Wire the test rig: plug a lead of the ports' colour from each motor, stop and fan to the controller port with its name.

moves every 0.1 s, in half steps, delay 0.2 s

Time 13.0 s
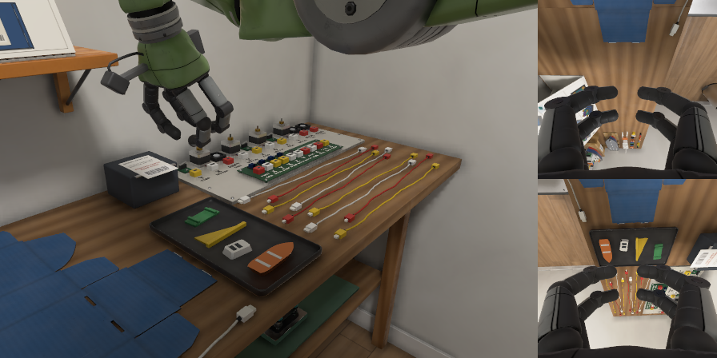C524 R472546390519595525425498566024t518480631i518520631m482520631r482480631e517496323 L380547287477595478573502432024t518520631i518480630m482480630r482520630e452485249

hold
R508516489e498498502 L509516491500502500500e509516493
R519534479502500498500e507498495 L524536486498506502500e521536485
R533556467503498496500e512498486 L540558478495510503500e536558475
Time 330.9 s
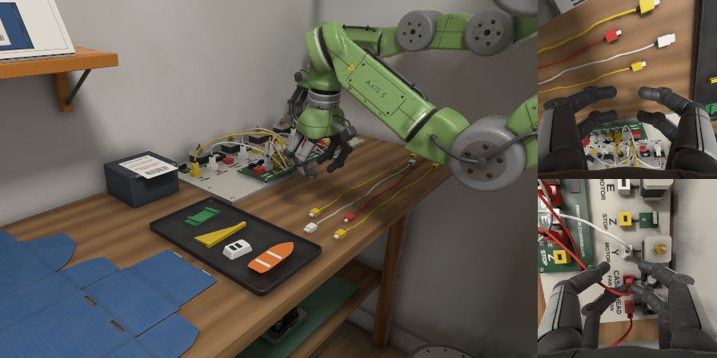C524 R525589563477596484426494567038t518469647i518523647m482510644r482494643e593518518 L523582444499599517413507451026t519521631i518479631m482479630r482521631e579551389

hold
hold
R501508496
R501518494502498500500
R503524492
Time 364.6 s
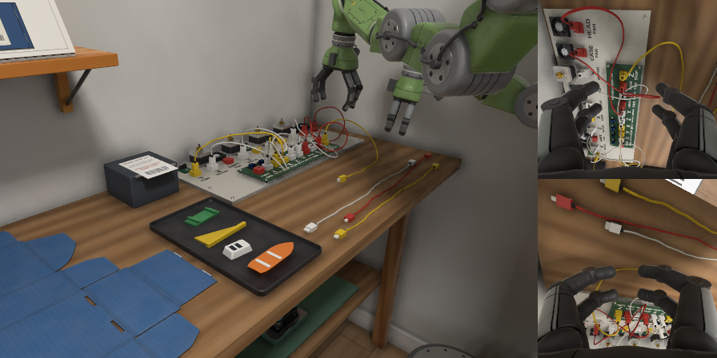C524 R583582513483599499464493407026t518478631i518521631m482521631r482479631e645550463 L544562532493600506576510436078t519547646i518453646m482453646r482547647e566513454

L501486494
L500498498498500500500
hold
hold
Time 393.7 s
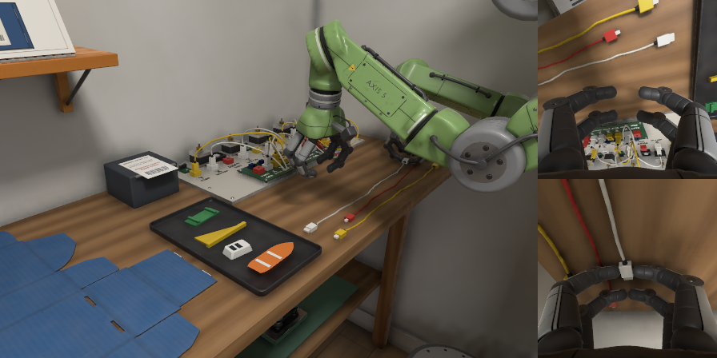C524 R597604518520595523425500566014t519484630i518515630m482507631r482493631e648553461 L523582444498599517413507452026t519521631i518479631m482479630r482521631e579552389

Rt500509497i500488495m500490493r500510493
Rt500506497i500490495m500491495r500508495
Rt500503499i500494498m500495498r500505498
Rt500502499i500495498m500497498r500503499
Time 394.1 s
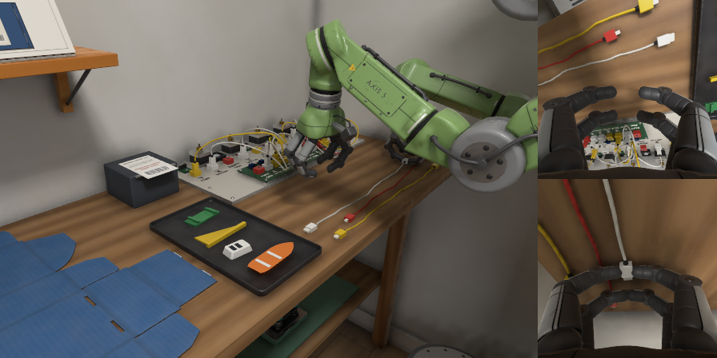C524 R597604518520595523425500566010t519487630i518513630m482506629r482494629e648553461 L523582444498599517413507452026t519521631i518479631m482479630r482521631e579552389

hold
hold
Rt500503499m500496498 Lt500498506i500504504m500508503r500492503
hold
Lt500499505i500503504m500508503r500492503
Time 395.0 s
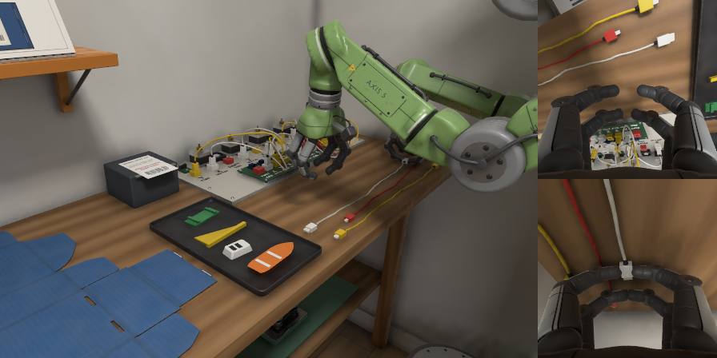C524 R597604518520595523425500566011t519486630i518513630m482506630r482494630e648553461 L523582444498599517413507452024t519520638i518481637m482489635r482511636e579552389

Lt500501501i500494504m500496504r500503504
Lt500501501i500494504m500495505r500504505
Lt500501501i500494503m500495504r500504504
Lt500504503i500494503m500495504r500505504
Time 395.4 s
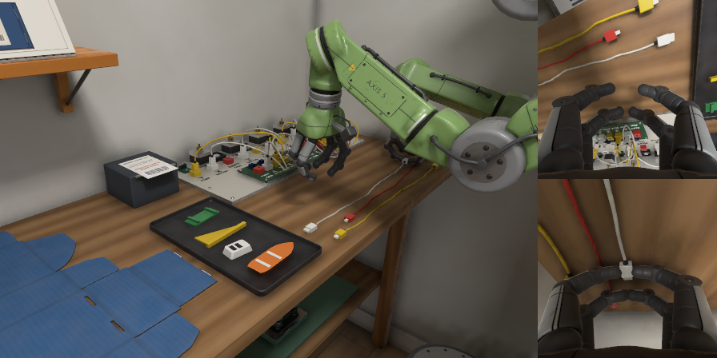C524 R597604518520595523425500566011t519486630i518513630m482506630r482494630e648553461 L523582444498599517413507452031t519521640i518474643m482487640r482511640e579552389

Lt500510506m500495504r500505504
R500498500 L502498500
R500490500 L505492509503500496500
R500474498 L507482519507500493500
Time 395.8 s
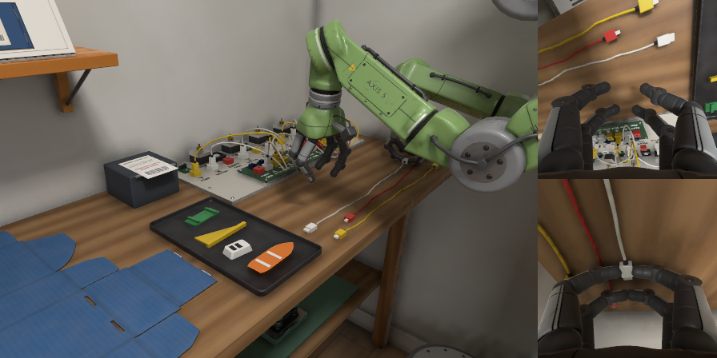C524 R597604518520595523425500566011t519486630i518513630m482506630r482494630e648553461 L523582444498599517413507452045t519529645i518468646m482480646r482517646e579552389

R497444495497498508500 L513470532512500490500
R489416494491498517500 L516462541514500488500
R479402489488496524500r500504498e496476501 L517458545516502486500
R470402483485496530500t500504498i500493497m500494497r500505497e493486505 L517458547516502486500e481484515
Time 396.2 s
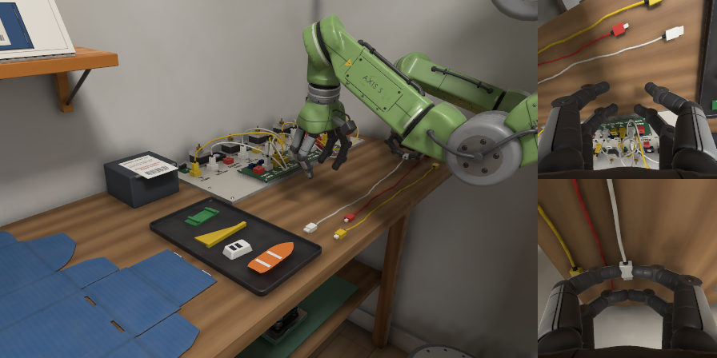C524 R596596517517596522424498565011t519486630i518513630m482506630r482494630e648549461 L525578450504597522413514452048t519531646i518467646m482479647r482518646e576547391

R451420476482494540500t500505497i500492496m500493496r500506496e491496507 L519458547517500484500e479490517
R432444467479494547500t500506497i500491495m500492495r500507496e493502505 L519460547517500484500e479492519
R419470459476494551500i500490495m500491495r500508495e498502502 L517460547516500486500e479494519
R412488454476494553500t500507496i500489494m500490494r500509494 L517460545516500486500
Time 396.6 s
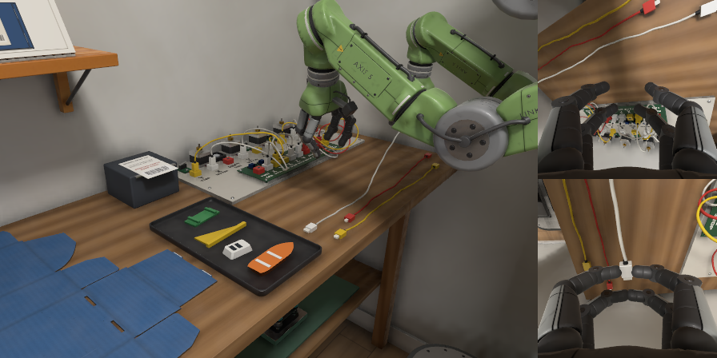C524 R587578513492599511424486563010t519486630i518513630m482506630r482494629e646548462 L529569460514593533415529455048t519531646i518467646m482479647r482518646e572544395

R410504454478492553500 L518466543516502486500
R406512453478492551500t500508497i500488494m500489494r500510495 L518476541514502488500
R406518453478494549500 L517494533509500491500
R406524451478494549500 L515510522507500495500
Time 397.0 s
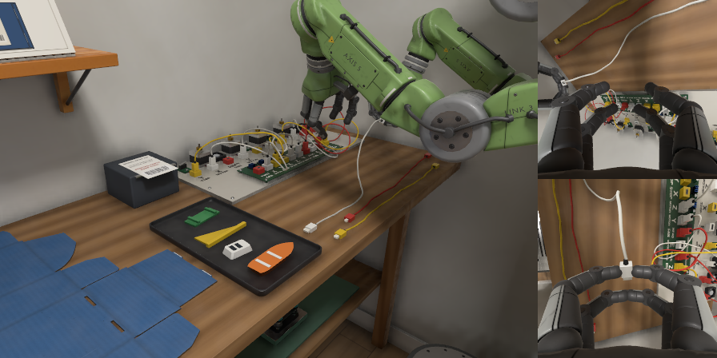C524 R567576504456590494429469563010t519487630i518513630m482505629r482494629e647553461 L533562470523587543418541460048t519531646i518467646m482479647r482518646e569543399

R408528452478494549500 L514518514
R412528454481494548500 L511520510
R427524463484496538500 L509518505
R447520474490498529500 L506514503
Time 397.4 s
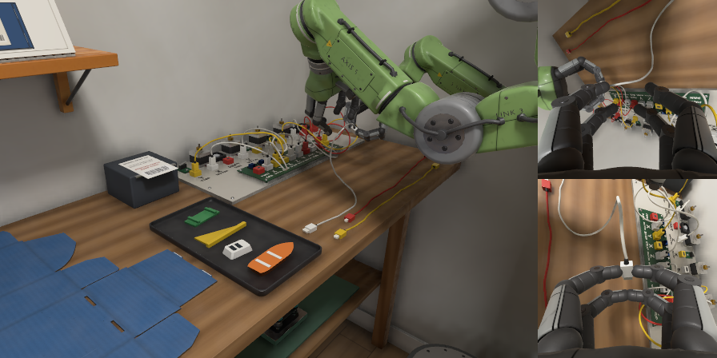C524 R547580494430569479438457566010t519487630i518513631m482505630r482495629e648560460 L535564475526585546420545462048t519531646i518467646m482479647r482518646e569546399

R472512486493498517500 L504508501
hold
Rt500506497i500489494m500491495r500509496
Rt500503498i500492496m500495497r500505498
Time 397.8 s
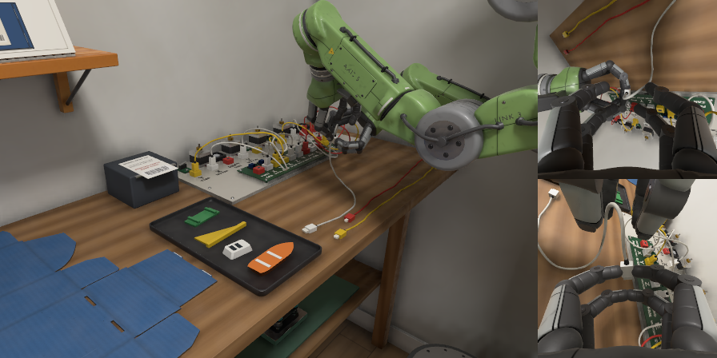C524 R537583489420554473445452568010t519487630i518513631m482505630r482495629e648563460 L536566476526585546420546462048t519532646i518467646m482479647r482518646e570547399

Ri500493496r500504498
Ri500493497
Rm500495497e502486498 L502500500
L504506503500498500500
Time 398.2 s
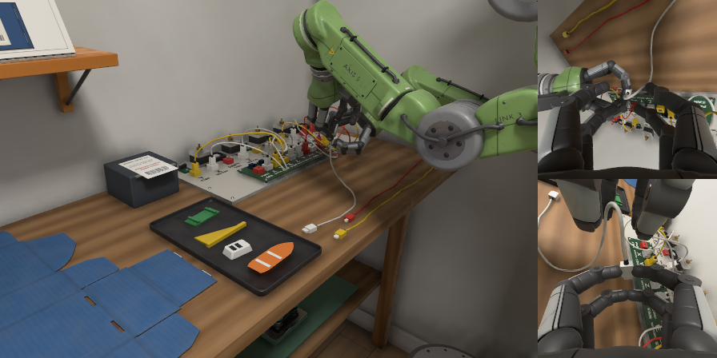C524 R537583489420554473445452568010t519487631i518513631m482506630r482494630e648563460 L536566476526585546420546462048t519532646i518467646m482479647r482518646e570547399

L505514505502496500500
L509526507504494501500
L513530510504494501500
L513530510
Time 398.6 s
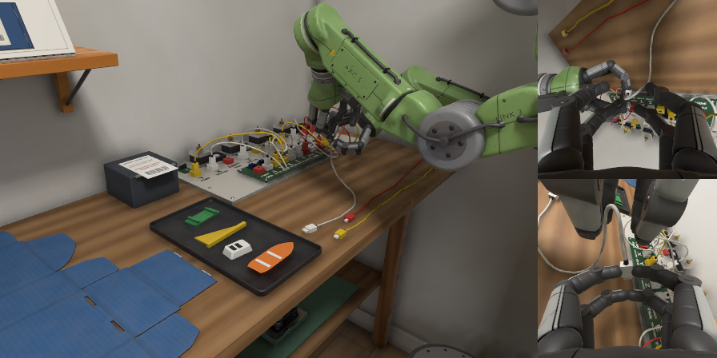C524 R537583489420554473445452568010t519487630i518513631m482506630r482494630e649561460 L537569477525585547420546460048t519532646i518467646m482479647r482518646e571549398

L511526510502498500500
L507518507
L505512505
L504506503
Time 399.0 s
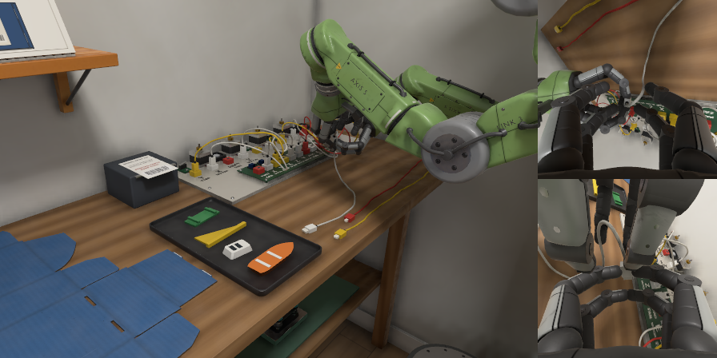C524 R537583489420554473445452568010t519487630i518513631m482506630r482494630e649561460 L539575479524584549421546459048t519532646i518467646m482479647r482518646e573553397

hold
hold
hold
Lm500513498r500484495
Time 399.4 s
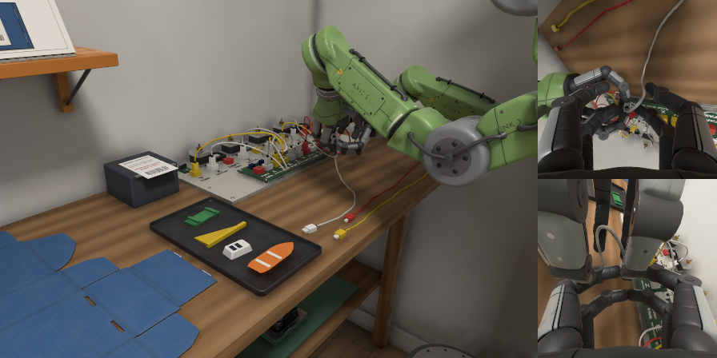C524 R537583489420554473445452568010t519487630i518513631m482506630r482494630e649561460 L539576480524584549421546459048t519532646i518467646m482479647r482518646e573553397

Lm500519493r500481492
Lm500519492r500481491
Lm500518491r500482490
Rt500503499 Lm500518490r500482489
hold
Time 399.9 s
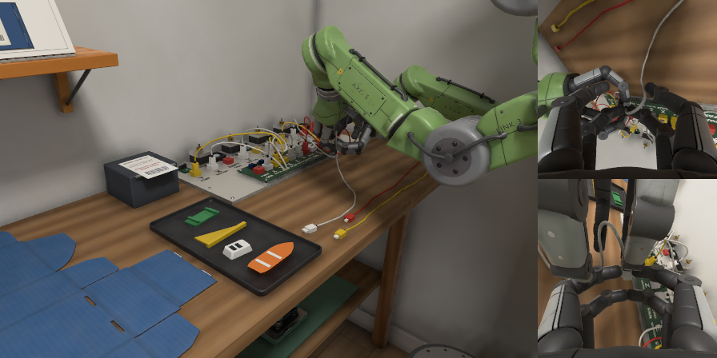C524 R537583489420554473445452568010t519487630i518513631m482506630r482494630e649561460 L539576480524584549421546459048t519532646i518467646m482490644r482507642e573553397

hold
Rt500504498i500492496m500494497r500506497 Lm500516491
Rt500505498i500491495m500493496r500507496
Rt500506497i500490494m500492495r500508495 Lm500516492
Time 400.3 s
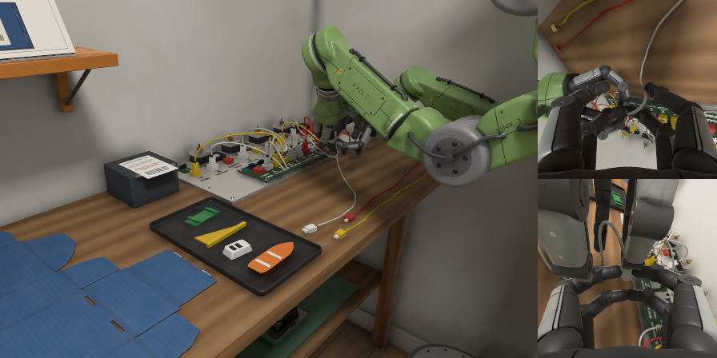C524 R537583489420554473445452568010t519487630i518513631m482506630r482494630e649561460 L539576480524584549421546459048t519532646i518467646m482491643r482507642e573553397

Rt500503499i501493497m500495498r500505498
hold
hold
Ri501493496m500494496r500505497
Rt500504498i501492496r500506496
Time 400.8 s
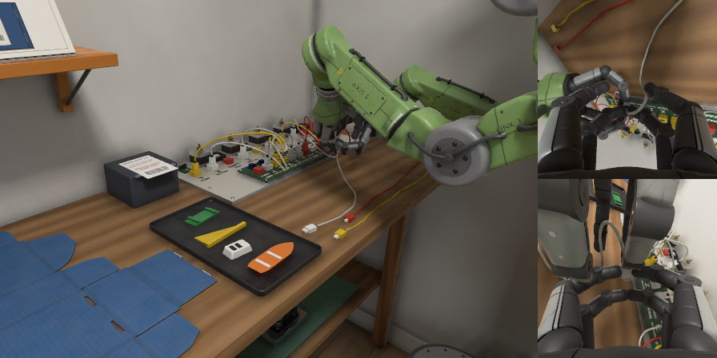C524 R537583489420554473445452568010t519487630i518513631m482506630r482494630e649561460 L539576480524584549421546459048t519532646i518467646m482491643r482507643e573553397

Rt500503498i500494497m500496497r500504497
Rt500501500i500499500m500499500r500501500
Rt500499500i500501500m500501500r500499500
Rt500498500i500502500m500502500r500498500
Rt500498500i500502500m500502500r500498500
Rt500497500i500503500m500503500r500497500
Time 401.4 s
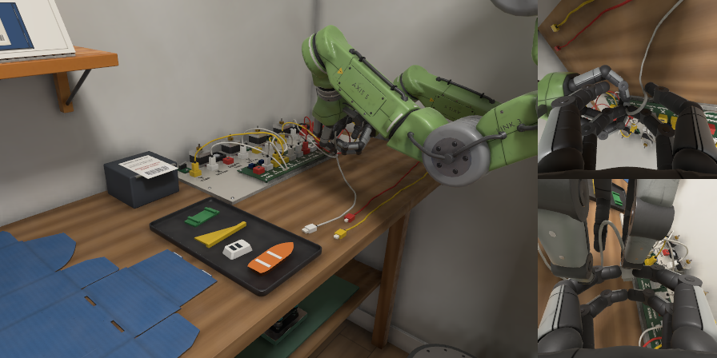C524 R537583489420554473445452568013t519485630i518514631m482507631r482493631e649561460 L539576480524584549421546459048t519532646i518467646m482491643r482507643e573553397

Rt500494500i500506500m500509500r500491500
Rt500493500i500507500m500513500r500487500
Rt500497500i500504500m500510500
Rr500494500
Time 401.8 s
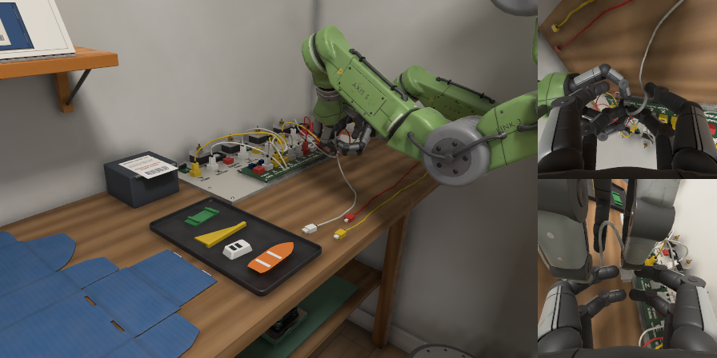C524 R537583489420554473445452568022t519480630i518519631m482513631r482487630e649561460 L539576480524584549421546459048t519532646i518467646m482491643r482507643e573553397

hold
hold
hold
hold
R504496501
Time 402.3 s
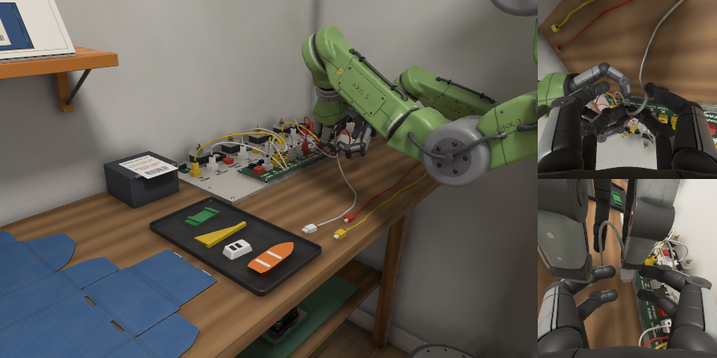C524 R537583489420554473445452568027t519479630i518522631m482521631r482479630e649561460 L539576480524584549421546459048t519532646i518467646m482491643r482507643e573553397

R516488504
R533480507502498498500
R558478505505488495500
R573482497510478489500 L500496500498496500500
R577500485513464482500 L493486505495486495500
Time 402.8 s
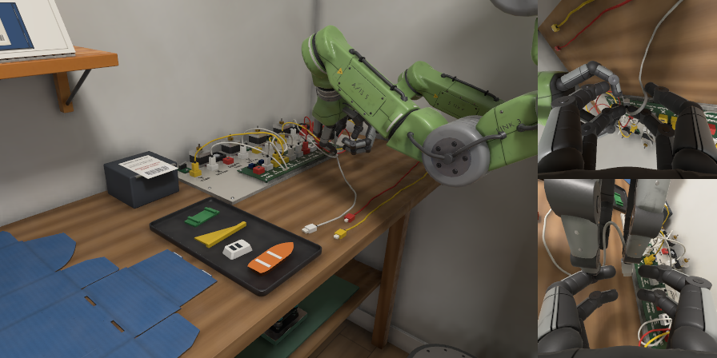C524 R544580490422556472442451565027t519479630i518522631m482521631r482479630e650560458 L539576480524584549421546459048t519532646i518467646m482491643r482507643e573553397

R572516477518456476500 L486474514491476491500
R571524474520450475500 L476462523488462486500
R570522476520450477500 L471456530484450483500
R567520484521450479500 L473458534482446483500
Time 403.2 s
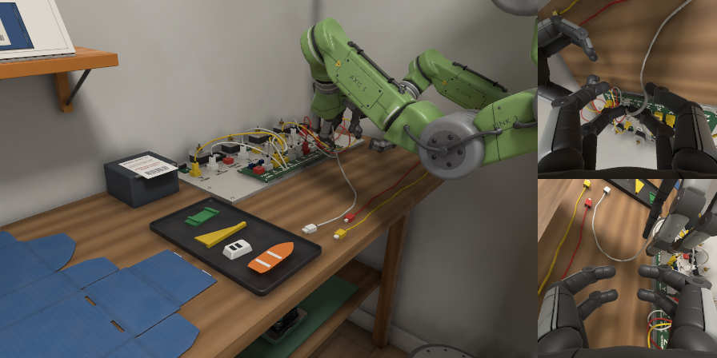C524 R558581486437568461423454544027t519479630i518522631m482521631r482479630e650557458 L537573482522585548430548448048t519532646i518467646m482491643r482507643e571551399

R566516494523450481500 L480464537480446483500
R560512507527450484500 L488472541483448481500
R556510519528450486500 L495482546483446481500
R551508526530450488500 L500492551483446481500
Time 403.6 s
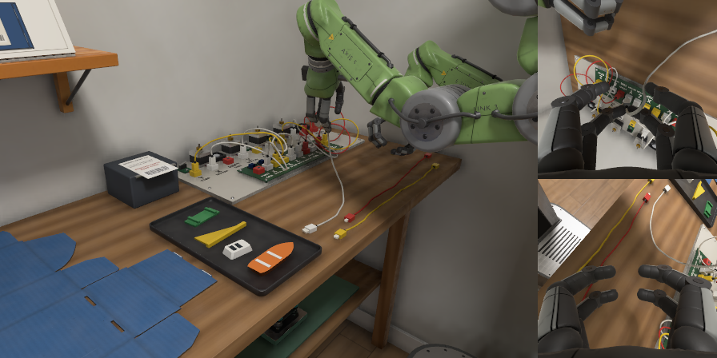C524 R574586485465583456407463503027t519479630i518522631m482521631r482479630e649553459 L531564491515589543466545417048t519532646i518467646m482491643r482507643e565541409

R545506533530450490500e493474507 L506500554482446483500e492486525
R539502536531450495500 L510502554482446483500
R530498539531450499500 L512504556483446481500
R520494541530452503500 L510506556483446481500
